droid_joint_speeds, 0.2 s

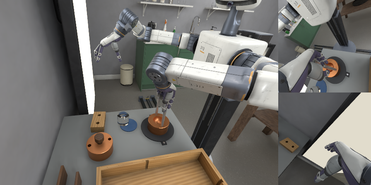R joints 92 30 -71 91 -120 91 -124, 636 -104 273, 0 0 -100, 100 0 0, 96, tips 15 -12 123, 21 106 124, 4 106 125, -13 107 122, -28 104 102. L joints 109 54 -109 106 133 -82 -87, 421 205 173, 3 6 -100, 68 73 7, 19, tips 15 -30 124, 24 -63 125, 6 -63 125, -10 -40 66, -22 -39 59. Torso joints 679. Camera 655 618 529, -22 -81 -54, -97 22 7

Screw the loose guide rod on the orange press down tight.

[0.00, 0.00, 0.00, 0.00, 0.00, 0.00, 0.00, 0.00, 0.000, 0.000, 0.000, 0.000, 0.000, 0.000, 0.000, 0.000, 0.000, 0.000, 0.000, 0.000, 0.000, 0.000, 0.000, 0.36, 0.38, -0.30, 0.49, -0.41, 0.89, 1.80, 0.80, 0.000, 0.000, 0.000, 0.000, 0.000, 0.000, 0.000, 0.000, 0.000, 0.000, 0.000, 0.000, 0.000, 0.000, 0.000, 0.002]
